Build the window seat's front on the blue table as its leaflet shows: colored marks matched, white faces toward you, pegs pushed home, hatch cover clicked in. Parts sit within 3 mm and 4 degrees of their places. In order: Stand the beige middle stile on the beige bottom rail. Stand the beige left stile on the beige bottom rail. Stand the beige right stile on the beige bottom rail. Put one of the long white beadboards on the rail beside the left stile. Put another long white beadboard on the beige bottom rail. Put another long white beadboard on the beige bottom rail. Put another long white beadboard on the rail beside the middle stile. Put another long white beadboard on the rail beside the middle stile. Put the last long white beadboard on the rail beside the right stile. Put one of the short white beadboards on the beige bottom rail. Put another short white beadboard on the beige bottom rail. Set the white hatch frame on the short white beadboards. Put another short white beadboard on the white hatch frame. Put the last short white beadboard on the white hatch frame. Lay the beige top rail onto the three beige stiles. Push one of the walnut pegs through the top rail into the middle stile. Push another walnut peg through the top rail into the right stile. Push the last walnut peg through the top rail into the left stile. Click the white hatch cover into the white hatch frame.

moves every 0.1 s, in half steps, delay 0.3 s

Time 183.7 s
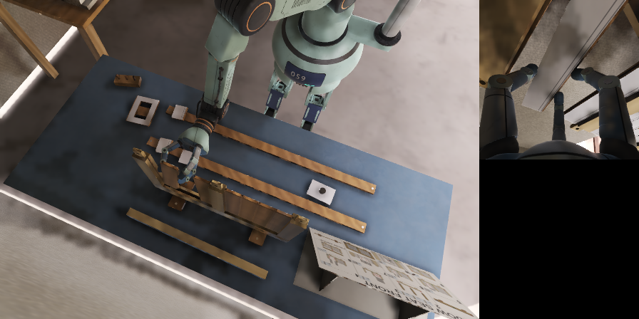C568 R461698321460499408590518460055t500454649i527515646m474515647e504613388

R494510503
R492508503
R492502503
R494500503
hold
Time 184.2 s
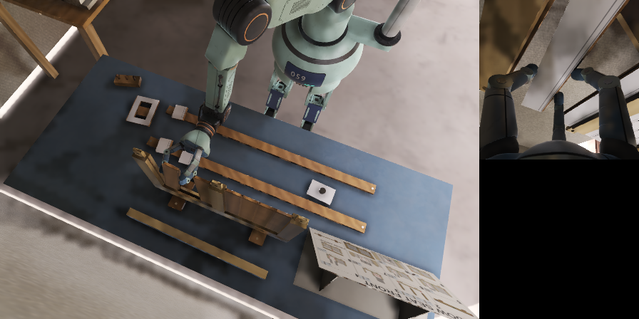C568 R460703322459498409589517459055t500454649i527515646m474515647e503619387

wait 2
Rt500488500i502503502m497503500
Rt500486500m496503500
Rt500486500i503504502
Rt500493498i501501500m499501500
Rt500501499i500499500
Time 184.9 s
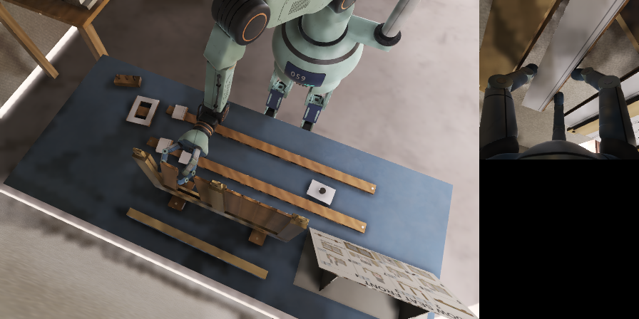C568 R459703322459498409589517459056t500453649i527515646m474515647e502620388

Rt500502498i499498499m502499500
Rt500505499
hold
hold
hold
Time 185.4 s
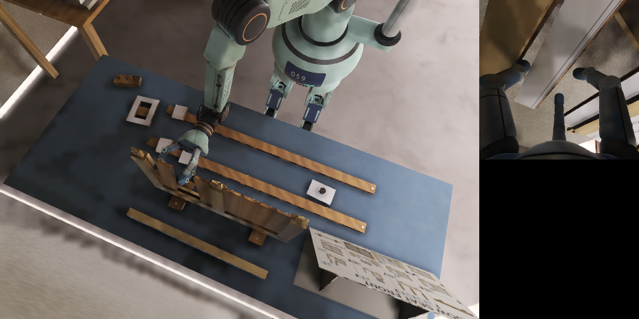C568 R459703322459498409589517459067t500442648i529517647m471517647e502620388

R504500500500514500500t500502500
R506500501500528500500t500503500
R508500503498536500500
R504502504496538498500t500502500
R497506508495532493500
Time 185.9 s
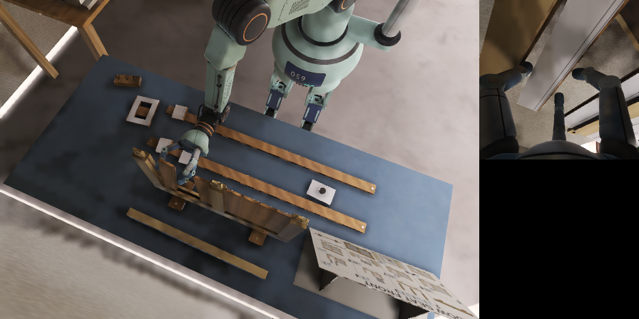C568 R459703322455498411588517455063t500446647i528516647m472516647e503619386

R489508509493524489500
R483508508491514487500
R481508508489506489500
R481508508491502489500
R485508507493500491500
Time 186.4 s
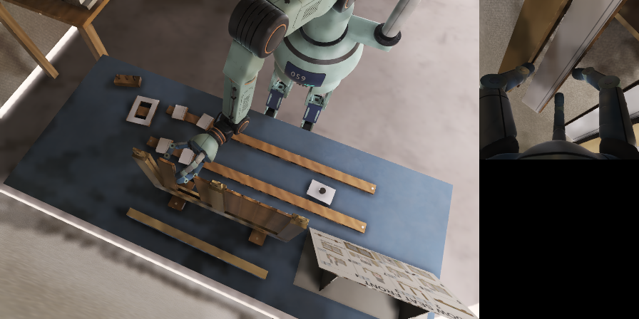C568 R458704324431498427572512432061t500449647i528516647m472516647e512619378

R492502503494500495500
hold
hold
R500500502
R502500502
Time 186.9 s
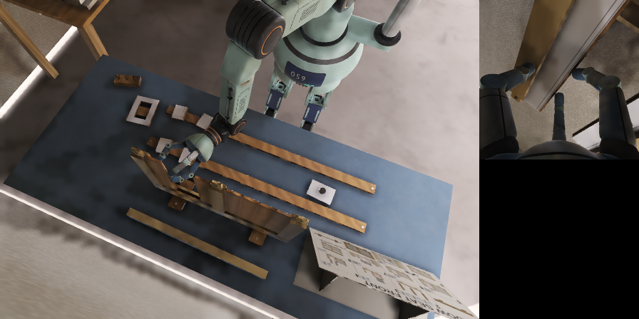C568 R454706326429498429571500429061t500449647i528516647m472516647e510621379

R513500509
R524500519i500499500
R531500531
R530500541
R522500536
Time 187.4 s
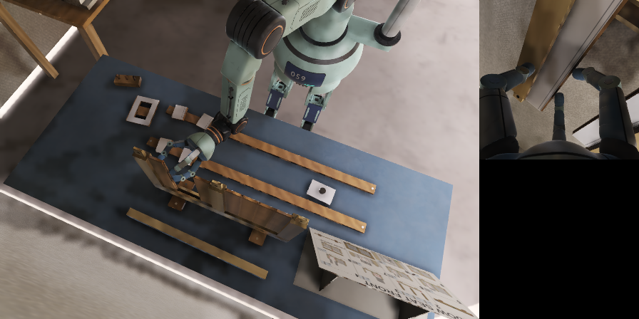C568 R455706328429498429571500429061t500449647i528516647m472516647e510621379

R516500526
hold
R502502502i500501500
hold
hold
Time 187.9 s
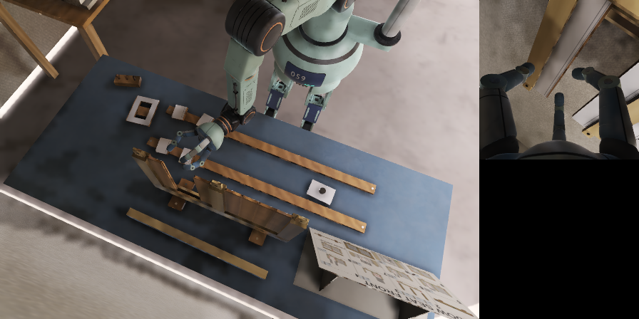C568 R462706336429499429571500429061t500449647i528516647m472516647e510619380

R497504506513500493500t500506500i505503500m495503500
R495510510525500486500t500512500
R494516516540500482500t500512500
R494522519550498479500t500505499i493496497m507496497
R491526525557496476500t500503500i501500500m499500500
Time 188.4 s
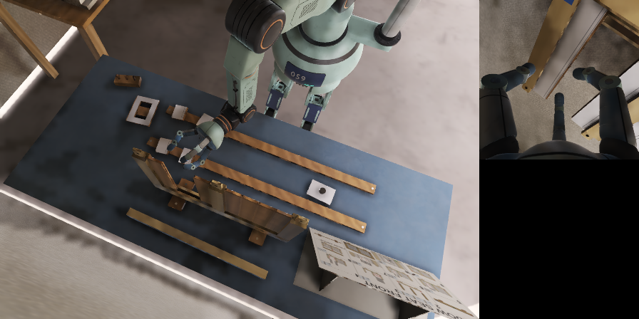C568 R461707337429506430571502429062t500452647i530517647m471517647e510618380

R491530527559494476500i502501500
R491528525559490476500
R489528525557488476500
R489530525555486475500
R491532525553486473500
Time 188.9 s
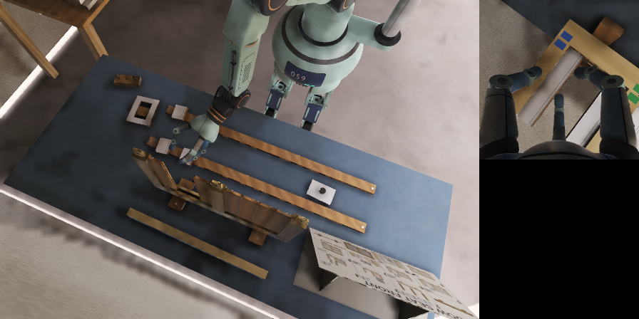C568 R460715343437551441576521438058t500461647i532518646m469518646e513599388

R489532525549490469500
R489532525546496466500
R489534525544500464500
R492534523542502462500
R490538523540496466500
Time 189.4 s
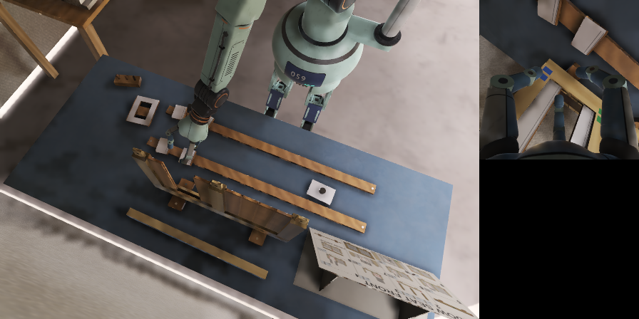C568 R457725351460586469588526460060t500462647i533519646m467519647e514592393

R490544521535490471500
R493542513522492484500
R495538506
R500522502
R502508502500500500500
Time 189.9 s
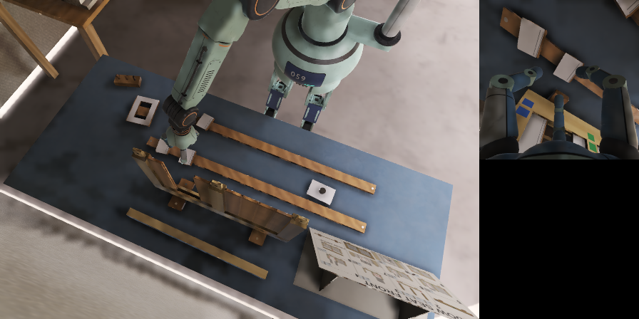C568 R455735358488599502595512471060t500462647i533519646m467519647e507604390

R500500500
hold
Rt500510500i511506500m489507500
hold
hold
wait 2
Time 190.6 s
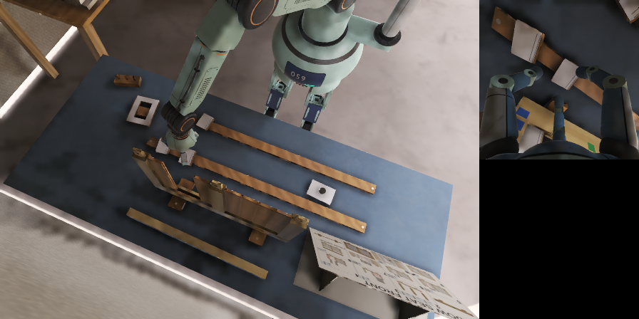C568 R455739359489599504595511472061t500463647i535520646m466520647e506609389

hold
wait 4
R496524502
R494546503500500498500
R494550503
R494536501
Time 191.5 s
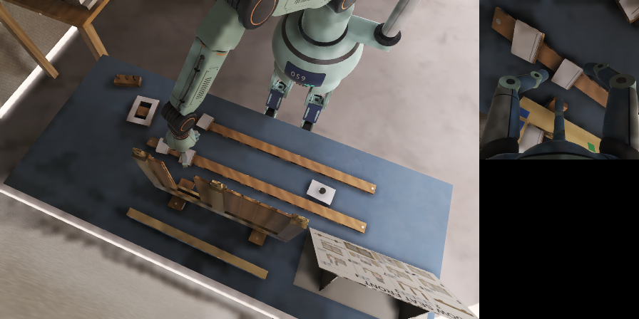C568 R455740359489599503595512472070t500472647i544525646m457525647e506609389

R498522502
hold
hold
hold
Ri493496500m507496500
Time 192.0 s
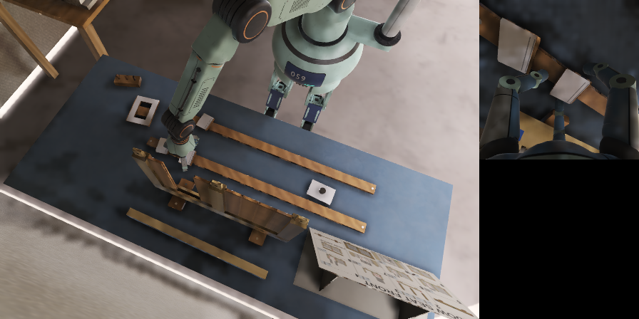C568 R453750359490599504595511472070t500472647i544525646m457525647e503618388

hold
Rm507496500
Ri494497500m506496500
Ri494497500m506496500
Rm507496500
Ri494498500m508497499
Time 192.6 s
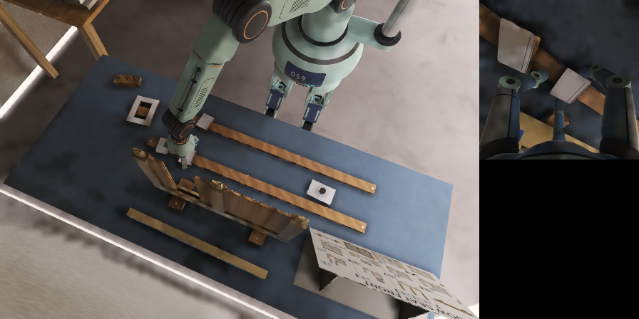C568 R453750359490599504595511472061t500472647i538521646m463522647e503618388

Ri493499500m510498498
Ri491499499m510499498
Ri490500499m511500498
Ri489500498m512501498
hold
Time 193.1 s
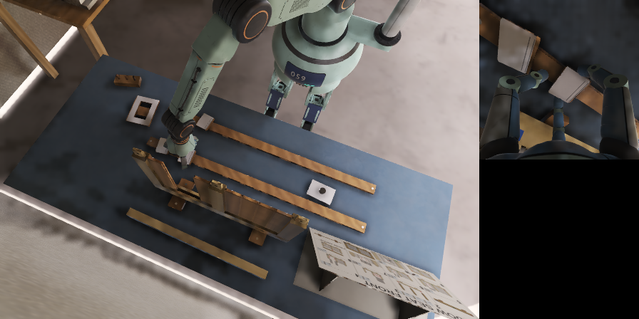C568 R453750359490599504595511472057t500472647i537520647m465518647e503618388

R500496500
R500474500
R500448500
R500420500
R502400496496502504500
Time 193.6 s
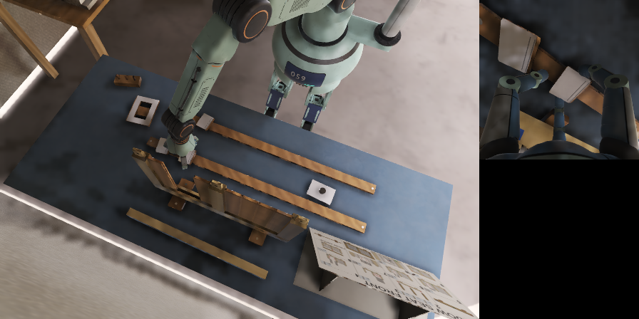C568 R454749359490599504595511472058t500472647i537521647m466520647e503618388

R508388477482504518500
R516388459469504533500
R521390448456500540500
R522392442450494541500
R520398444448492541500
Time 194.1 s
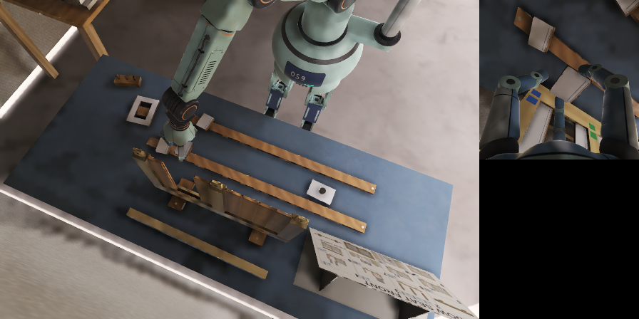C568 R454724356480598494593517468058t500472647i537521647m466520647e510598392

R520402444444494537500
R522408444439496530500
R520410444436500522500
R515414447432498513500
R513418449433494511500
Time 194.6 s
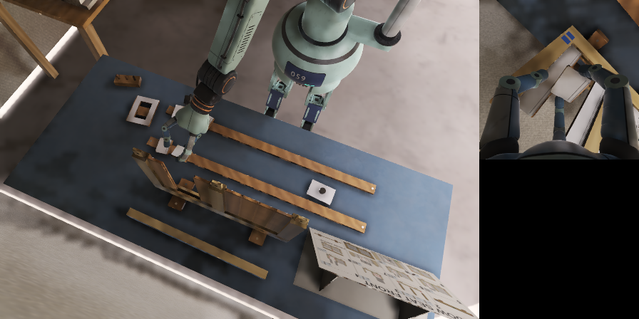C568 R459694339450570450585532459058t500472647i537521647m466520647e525577399

R513422451431492507500
R513430453433490505500
R510460463447488505500
R505490472461490504500
R501516486480494502500
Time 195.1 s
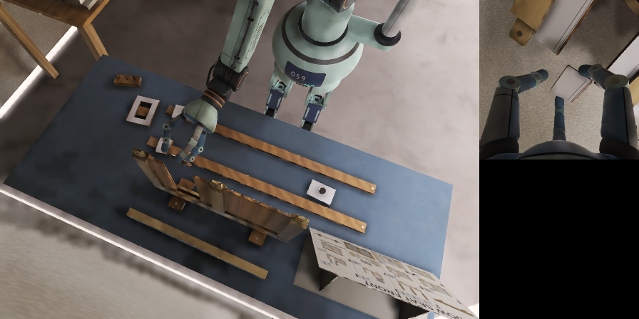C568 R464670324446522418584510447058t500472647i537521647m466520647e526576399

R500530496
R500522500
hold
hold
hold
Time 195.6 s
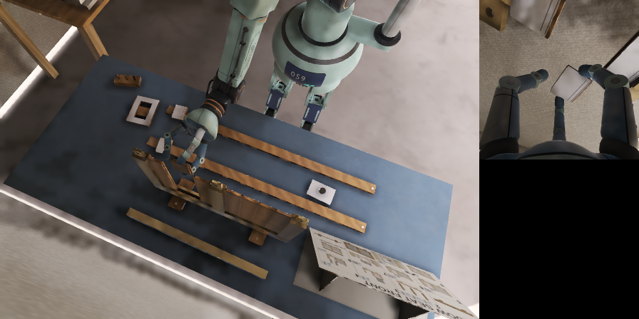C568 R465669319451502413587500451058t500472647i537521647m466520647e520586393

hold
R502508502
R504512504
R502510502
hold
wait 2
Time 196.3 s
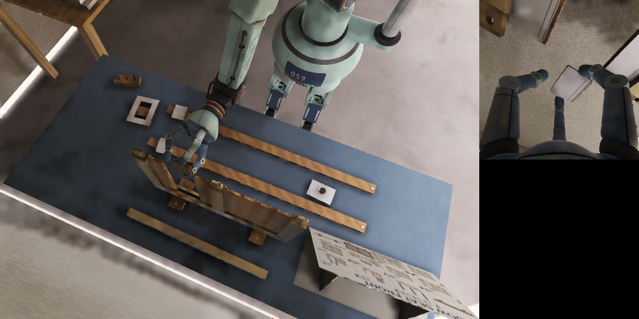C568 R465671320451501413587500451058t500472647i537521647m466520647e519588392

hold
R502502500
R502504500
R500508500
R500508500
R500508500
R500510500
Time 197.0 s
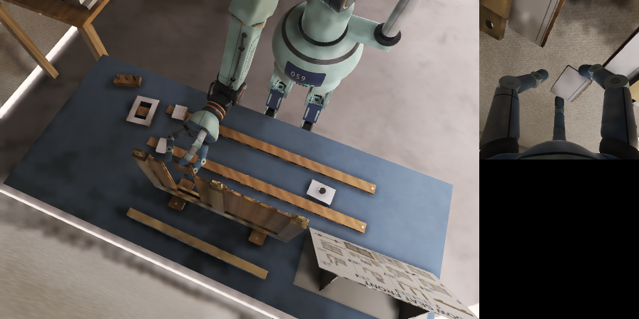C568 R466672320451502413587500451058t500472647i537521647m466520647e519588391

R500510500
R500510500
R500510500
R500508500
hold
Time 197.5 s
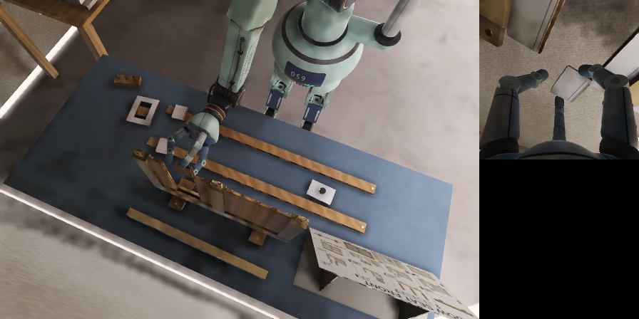C568 R466675320451501413587500451058t500472647i537521647m466520647e518590390

hold
hold
R500524500
R500550500
R500572500500502500500
R502582500
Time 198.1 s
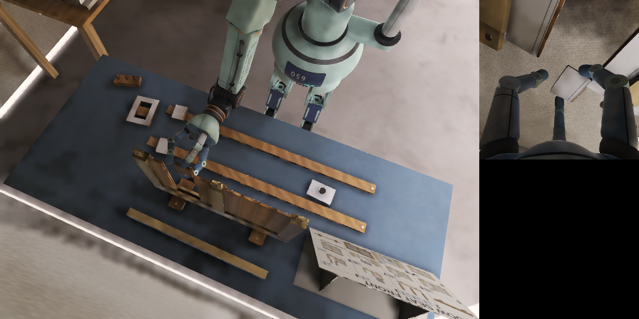C568 R466676320451501413587500451058t500472647i537521647m466520647e517592390

R502586502
R502588502500502502500
R500588500
R500586500500502500500
R502580500500502500500
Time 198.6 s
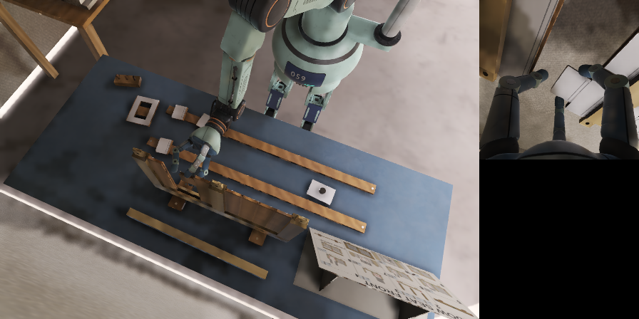C568 R466695320451501413587500451058t500472647i537521647m466520647e511609383

R502570500
R502552500
R504532500
R502516500
hold
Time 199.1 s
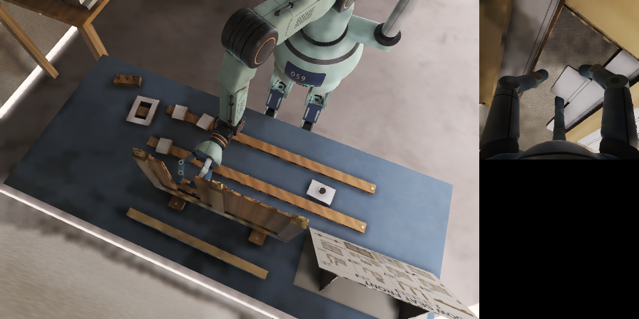C568 R466718320449501414586501449058t500472647i537521647m466520647e507631379

hold
hold
R500498500500492500500
R498500500500484500500
R494500497500480500500
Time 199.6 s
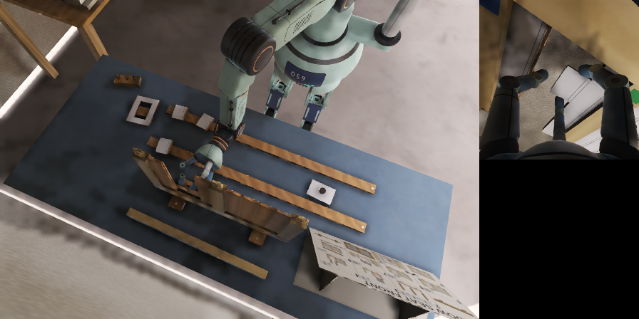C568 R466722320449501414586501449058t500472647i537521647m466520647e507635379

R496500498500482500500
R498500500500488500500
hold
hold
hold
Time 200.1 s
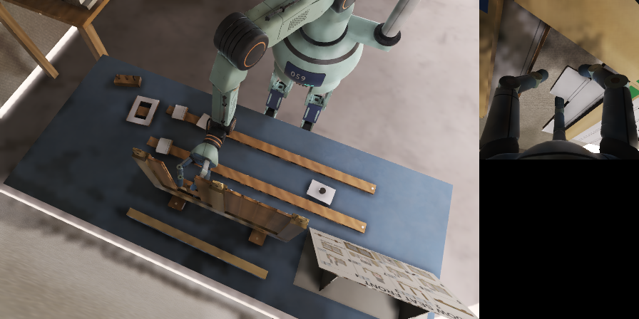C568 R466722319461501408592501461058t500472647i538521647m466520647e503636383

Rt500505500
Rt500505501
Rt500505501
Rt500505501
Rt500505501
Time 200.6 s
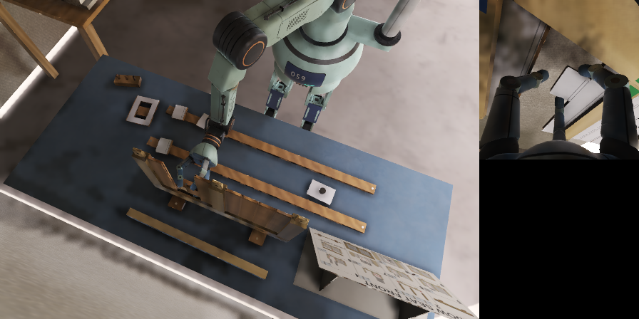C568 R466722319462501407593501462056t500474647i538521647m466520647e502636384

Rt500505501
Rt500506500
hold
hold
hold
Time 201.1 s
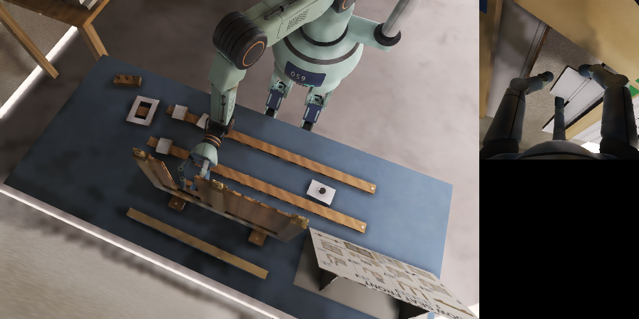C568 R466722319462501407593501462051t500482649i538521647m466520647e502636384

Rt500509497
hold
Rt500507498
Rt500507498
Rt500509497m510498498
Rt500510496
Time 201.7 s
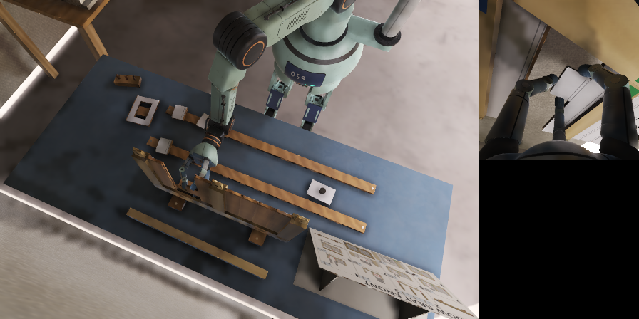C568 R466722320462501407593501462046t500490647i537521647m466520647e502636384

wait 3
Rt500503497i503502500m498499499
Rt500504496i504502500m498499500
Ri505503500
Rt500506496
Rt500507497i499500500m500499500
Rt500507498i498499500
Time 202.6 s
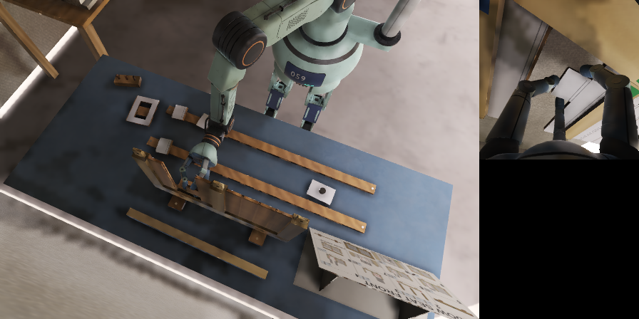C568 R465722320462501407593501462048t500492646i539523647m464521647e502636384

Rt500506499i497498500
R504500498t500506499
Rt500506499
hold
Rt500506497
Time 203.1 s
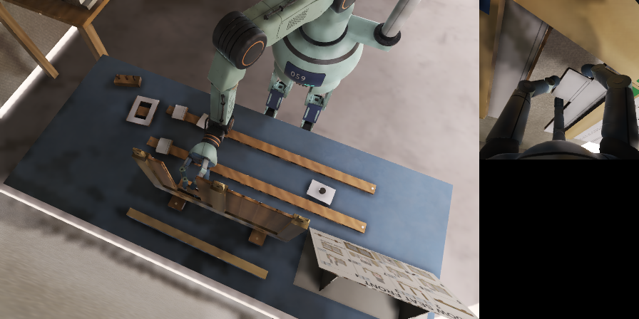C568 R465722320462501407593501462048t500493646i540524647m463521647e502636384

Rt500506496
R502502498502498500500t500504496
R502500498506490497500t500502497
R502498500511482495500t500502497
R500498502515476493500t500503497
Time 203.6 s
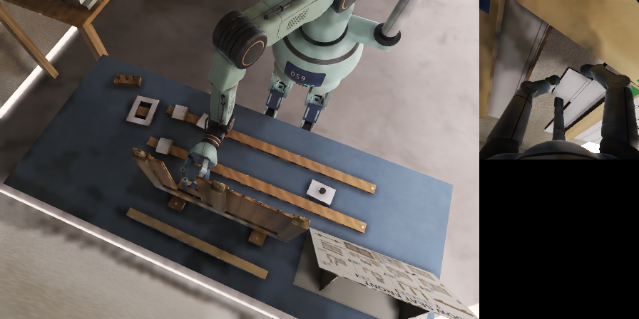C568 R465722320462501407593501462047t500493647i539523647m463521647e502635384

R498498502519474494500t500504497
R498496502519472494500t500506498
R498496502519472492500t500506499
R498496500519474492500t500506499
R498498500519474494500t500506499
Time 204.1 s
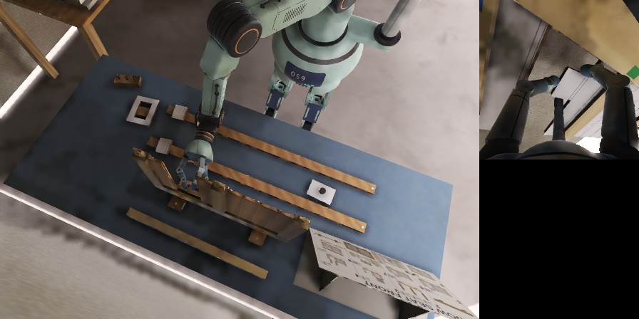C568 R466722320478512403597500478048t500492645i539523647m463520647e498630389

R498498500519472494500t500506499
R500502500517474494500
R502514500511484495500t500506498
R502528498t500506496
R504532498t500504496m500499500
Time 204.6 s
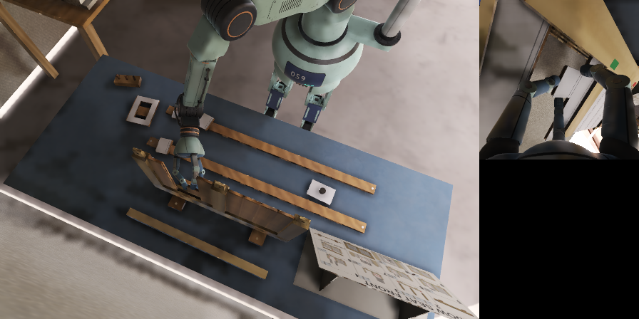C568 R465721320504529404600495502047t500493647i539523647m463520647e495624395

R506528497t500500497
R506518497t500500497m499499499
Rt500500498
Rt500503499
hold
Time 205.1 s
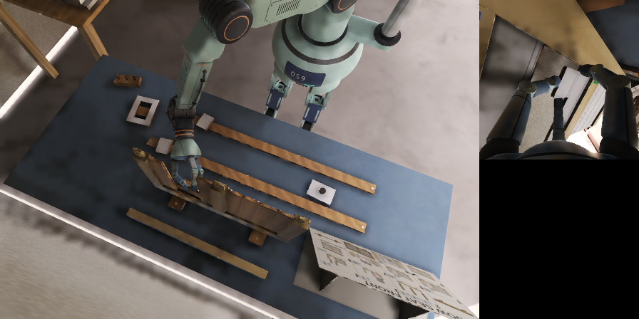C568 R465727321511534406599493509048t500493645i539523647m462520647e494628396

R502502498
R500506496t500506500
R501512494t500506499
Rt500506499
Rt500507498m500499500
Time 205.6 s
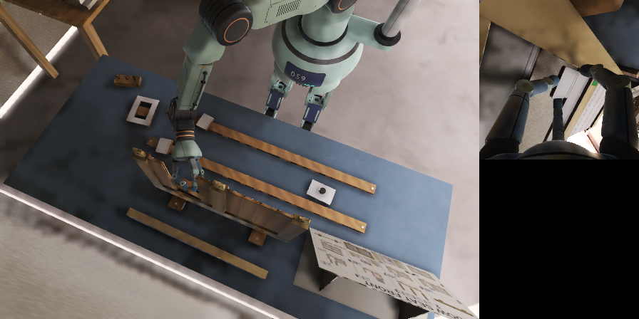C568 R465728321511534406599493509049t500491645i539523647m461519646e494629396

Rt500507497
R500500500t500508496m499499499
Rt500508495
Rt500506495m499500500
Rt500502497
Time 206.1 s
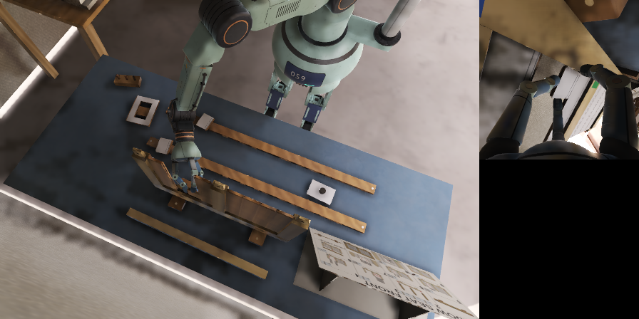C568 R465729321511534406599493509048t500493647i539523647m460519646e493631396

Rt500498499
Rt500494502
R504502496t500494503
R505506494t500498502
R507508495t500504500
